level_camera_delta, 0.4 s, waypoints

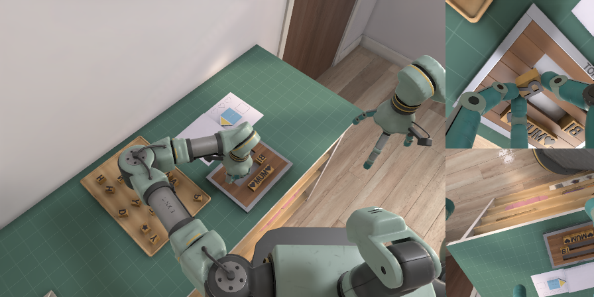R 422 739 499, 0 100 0, -100 0 1, 142, tips 0 -82 147, 71 41 147, -71 41 147. L 44 975 521, -7 100 5, -47 -8 88, 19, tips 0 34 147, 7 -6 147, -8 -5 147. Base. Camera 1046, 1 84 54, 100 -1 0

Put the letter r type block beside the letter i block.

R501500500500500500500 L585510554505467500486t500490498i496505497m504506497 B500500500
